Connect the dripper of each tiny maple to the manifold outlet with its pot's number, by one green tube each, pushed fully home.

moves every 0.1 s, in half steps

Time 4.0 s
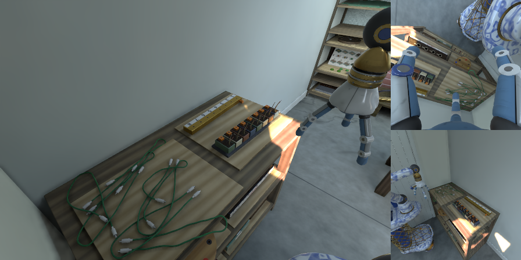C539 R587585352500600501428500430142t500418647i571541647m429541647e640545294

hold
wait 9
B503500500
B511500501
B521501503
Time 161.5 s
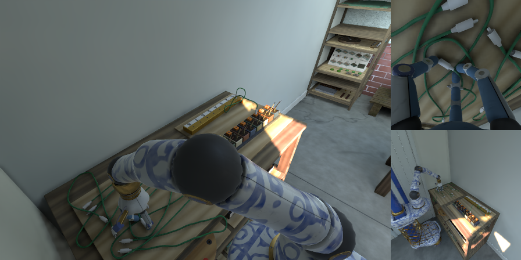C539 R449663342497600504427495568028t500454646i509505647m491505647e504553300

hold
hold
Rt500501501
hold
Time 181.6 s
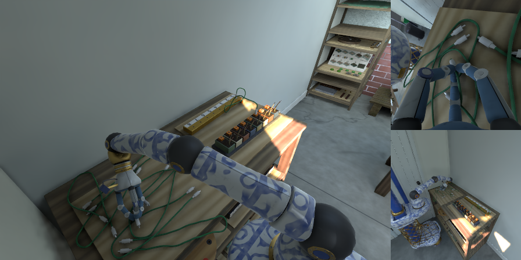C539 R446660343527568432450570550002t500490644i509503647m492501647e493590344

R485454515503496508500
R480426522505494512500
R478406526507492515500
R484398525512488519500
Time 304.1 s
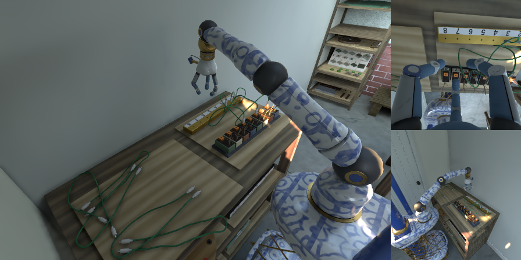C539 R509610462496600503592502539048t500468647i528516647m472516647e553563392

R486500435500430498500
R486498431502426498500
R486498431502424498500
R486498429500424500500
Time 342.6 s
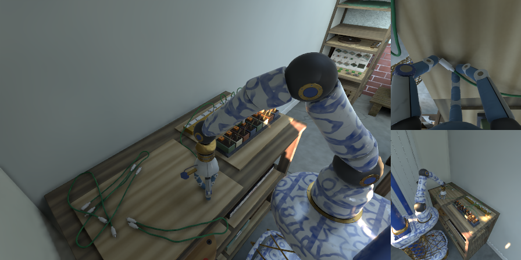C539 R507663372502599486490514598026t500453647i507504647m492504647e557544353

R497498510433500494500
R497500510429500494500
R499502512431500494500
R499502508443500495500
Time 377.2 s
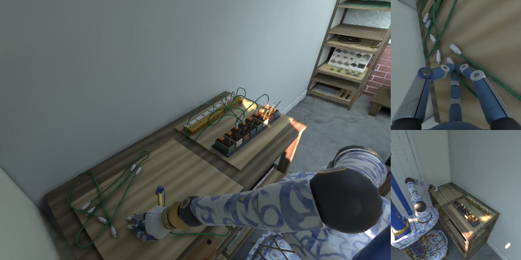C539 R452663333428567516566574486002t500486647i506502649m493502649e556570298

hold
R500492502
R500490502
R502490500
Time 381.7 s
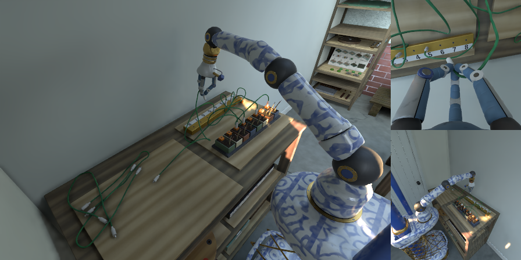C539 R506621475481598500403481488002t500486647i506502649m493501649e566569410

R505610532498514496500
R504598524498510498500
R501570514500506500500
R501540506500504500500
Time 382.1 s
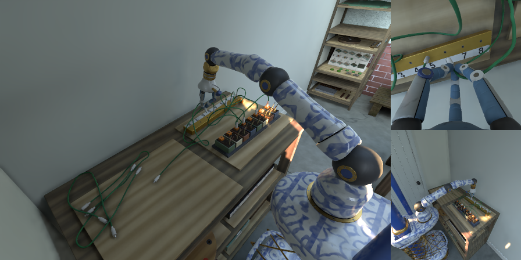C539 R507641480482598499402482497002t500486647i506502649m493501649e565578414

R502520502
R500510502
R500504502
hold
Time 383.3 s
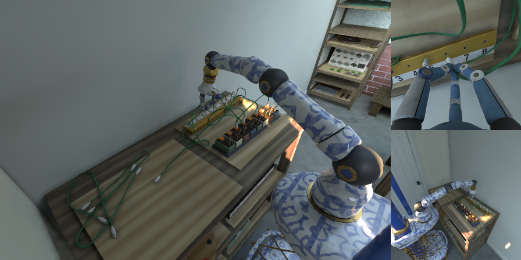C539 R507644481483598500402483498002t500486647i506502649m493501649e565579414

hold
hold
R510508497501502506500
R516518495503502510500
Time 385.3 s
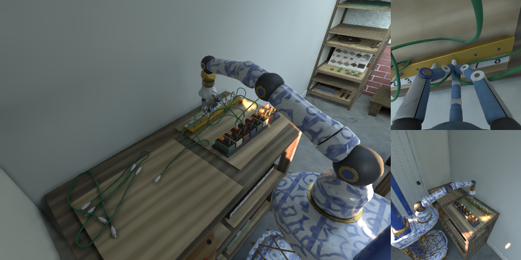C539 R511649481496600504400496498000t500489646i505503649m494504650e562582413

hold
hold
R504520502
R504524502
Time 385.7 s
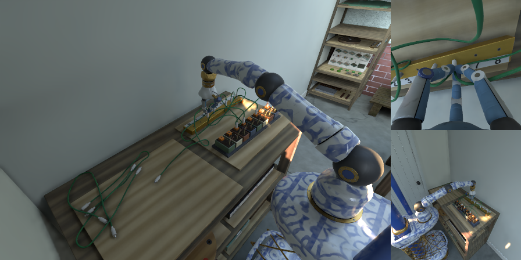C539 R511649481496600504400496498000t500489645i505504648m495505649e562582413

R504530502
R504532500
R504534500
R504536500
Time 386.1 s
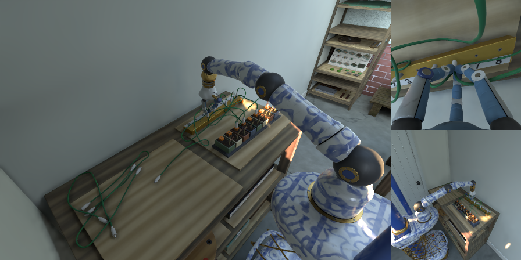C539 R512650481496600504400496498000t500489645i505504648m496506649e562581413

R502536502
Ri481488488
hold
hold
R502510500
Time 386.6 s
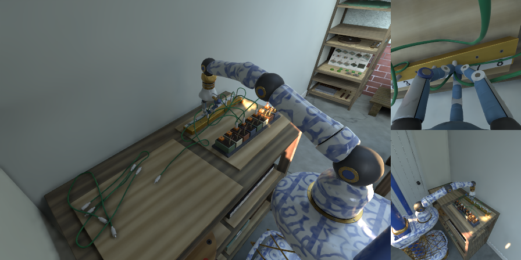C539 R512651481496600504400496498000t500489645i505504648m496506649e562582413

R502498500
R502494500
R502494500
hold
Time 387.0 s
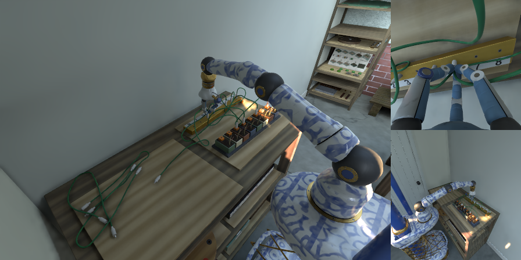C539 R511650481497600503400497498000t500488646i505502649m496506649e562582413

hold
R504502502t500508496i485492489m514489489
R504504502t500497499i500500496m499498496
Rt500484500i517510498m482507498
R502500502t500480501i523514499m476510499
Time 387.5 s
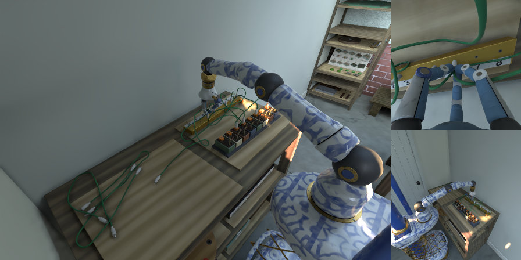C539 R512651481497600503400497498006t500483645i508504646m494507646e562582413

R502494500t500483501i522513500m474511499
R500488498t500493501i512507500m480509499
R502472496t500498500m486505498
R505452494i501501500m491503499
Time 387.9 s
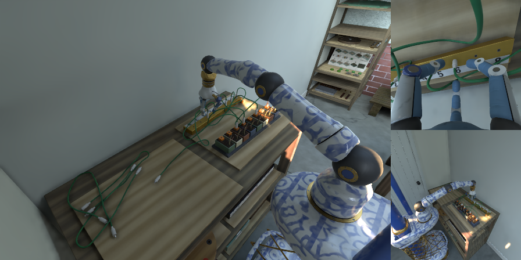C539 R512648480497600503400497498052t500468647i528516646m468519645e562581413

R511424489m495500500
R513402483500502500500m498499501
R512386471500506500500m505497501
R507384461500510498500m508497501
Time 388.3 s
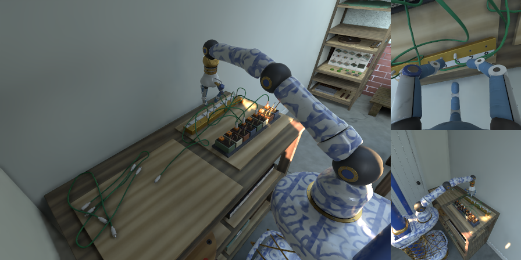C539 R514628477497600503400497499054t500468646i528516646m464519646e564570409

R492398451500524498500
R473420440500538500500m505498501
R454452434500548500500
R442478435500554500500
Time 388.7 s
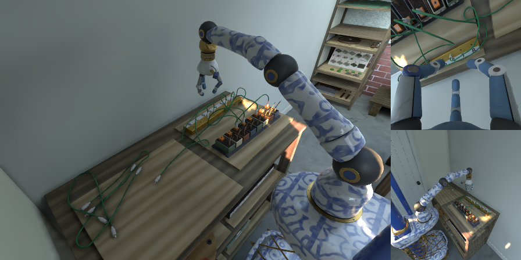C539 R509611465498600505403497524049t500468646i528516646m471516647e563562401

R434494435500556500500
R436500431500556500500
R441502423500558502500
R449504418502558502500
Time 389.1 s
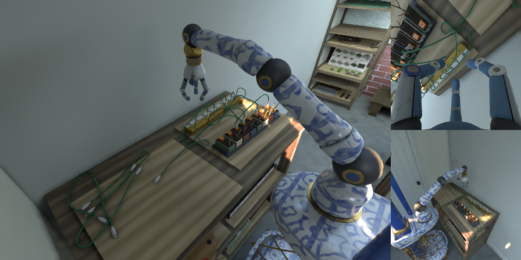C539 R496610450500600505421497561048t500468646i528516646m472516647e555562393

R453512416502556502500
R455522416502556502500
R455536416500556502500
R457546417502554502500
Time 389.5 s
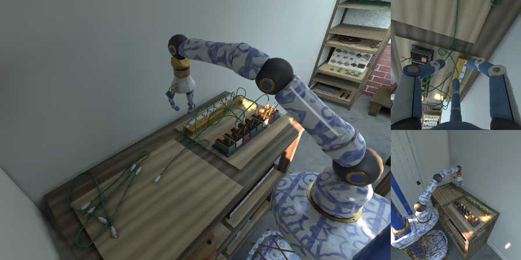C539 R486615432502600506452495588048t500468646i528516646m472516647e551558382

R459558421502550502500e475500444
R462564425502548504500
R462568429502548504500
R462570429502546502500
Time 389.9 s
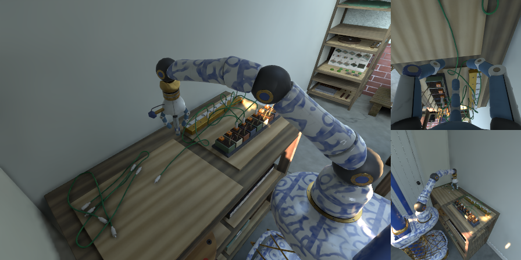C539 R478627418503600507482493598048t500468646i528516646m472516647e546559371

R462572429502546502500
R462572429504546504500
R462570429504546504500
R462568429502546504500
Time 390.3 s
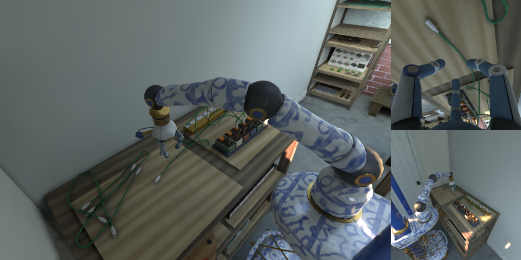C539 R470642403504600509517491598048t500468646i528516646m472516647e539565362

R464564435502542504500
R471556444502536504500
R478540458502526502500
R486526473502516502500
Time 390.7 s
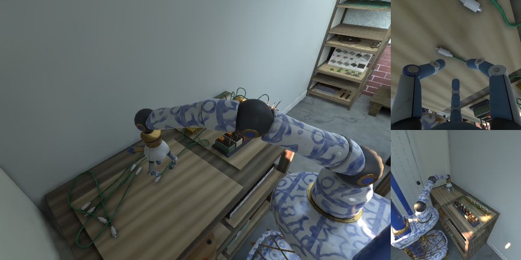C539 R463656389506599509546489588048t500468646i528516646m472516647e534574356

R493512489500508502500
hold
hold
Rt500492501i497498501m504498501
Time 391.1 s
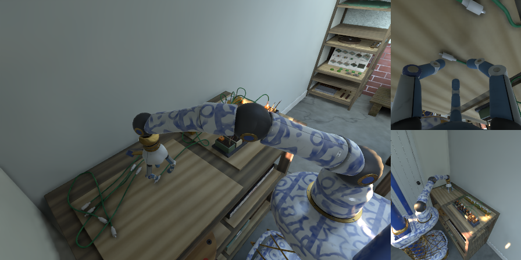C539 R462657387505599509549489586048t500468646i528516646m472516647e533575355

Rt500491501m503498501
Rt500492500m503498501
Rt500493500i497498501m503498501
Rt500494500i497498501m503498501
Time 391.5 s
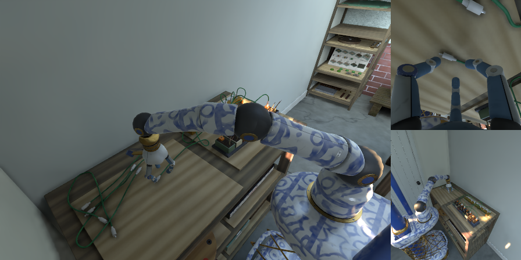C539 R462657387505599509549490587050t500459647i525515647m475514648e533575355

Ri497498501m504498500
Ri496498500m505497499
Ri495498500m505497499
Ri495497499m505497499
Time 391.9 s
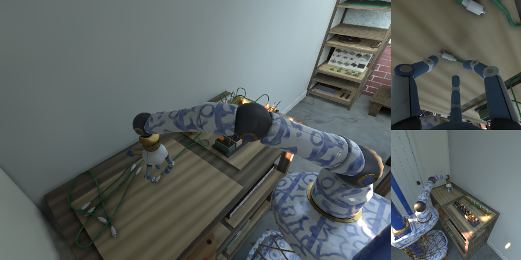C539 R462657387505599509549490587045t500454647i521512648m481511648e533575355

Ri495497499m505497499
Ri495497499m505498499
Ri495497499
Ri497498499
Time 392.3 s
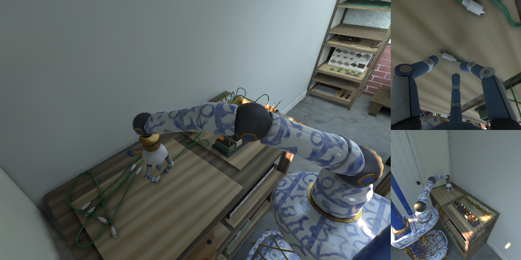C539 R462657387505599509549490587037t500454647i515509647m486508647e533575355

hold
hold
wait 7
R499508506494496502500
R497516512488492505500
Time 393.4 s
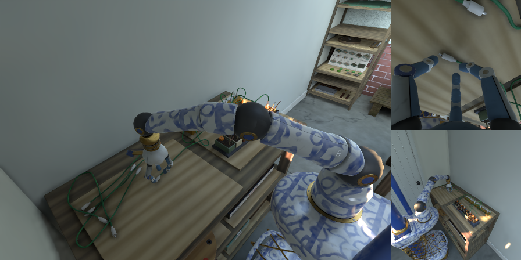C539 R462659388504600507547492588035t500454647i514508647m487508647e533575356

R497520514487492507500
R497516510489492507500
R499512506
R500510504
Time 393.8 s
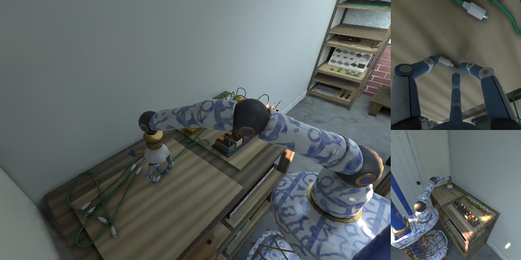C539 R461662390500600500544500590035t500454647i514508647m487508647e534575361

R500508500
R498506498
R498506496t500499499
R498506496
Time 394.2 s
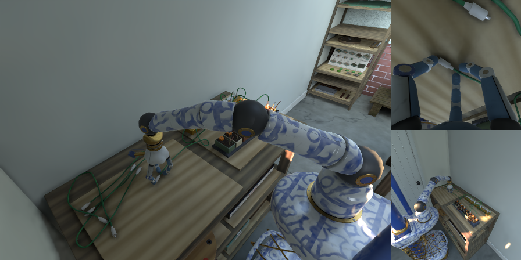C539 R461663389500600500544500590036t500453646i514508647m487508647e533576361

Rt500499499
R500502498
R500502498t500501500
Rt500502501
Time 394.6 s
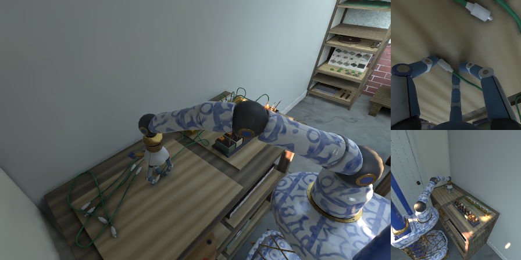C539 R460664389500600500544500590036t500453646i514508647m487508647e533576360

Rt500503501
Rt500503502
Rt500503501
hold
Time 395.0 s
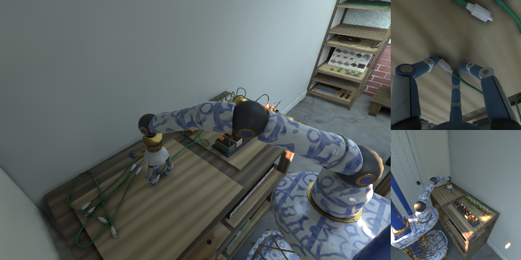C539 R460663389500600500544500590035t500454648i514508647m487508647e533576360

Rt500502499
Rt500501498
Rt500500498
Rt500499498
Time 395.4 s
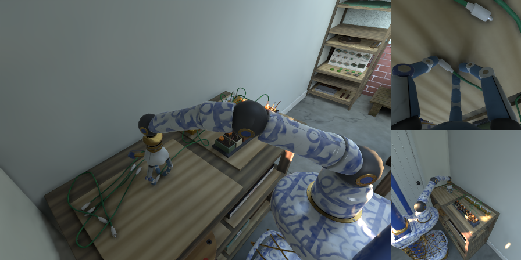C539 R460664389500600500544500590035t500453646i514508647m487508647e533576360

Rt500499499
Rt500499500
Rt500500502
Rt500501502i493496500m506496500
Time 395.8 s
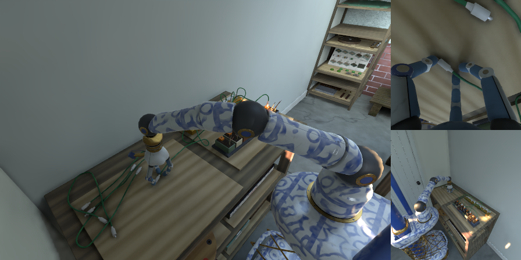C539 R460664389500600500544500590036t500452646i513508647m487508647e533576360

Rt500502503
Rt500503502
Rt500503501
Rt500503499
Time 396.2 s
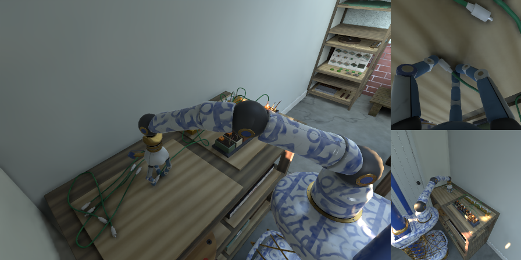C539 R460663389500600500544500590026t500454648i507504647m492504647e533576360

Rt500503497
Rt500502496
Rt500500496
Rt500498498
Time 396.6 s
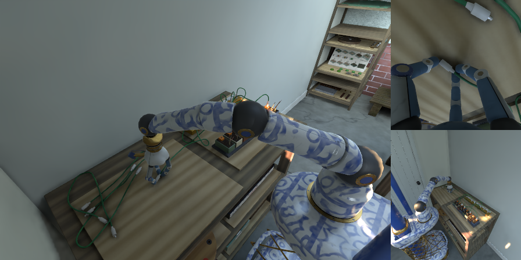C539 R460664389500600500544500590025t500455644i507504647m492504647e533576360

Rt500497501
Rt500498503
hold
hold
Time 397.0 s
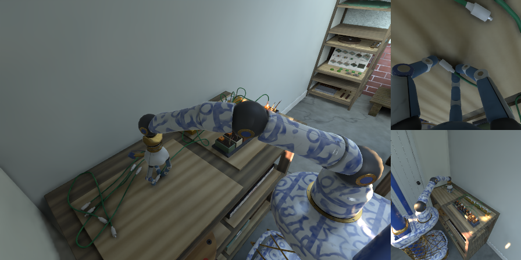C539 R460664389500600500544500590027t500453646i507504647m492504647e533576360

hold
R502498504481500508500
R504496506461500517500
R507496509446500527500
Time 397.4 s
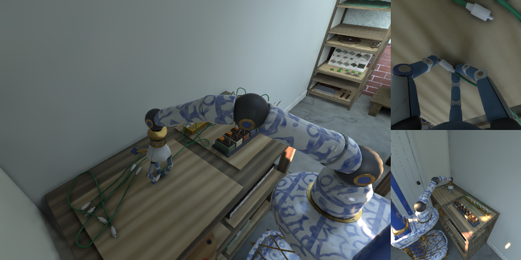C539 R461663389492598483543519588026t500453647i507504647m492504647e535574366

R505498510438500531500
R505502510434500532500
R503502510438500529500
R503502508450500524500
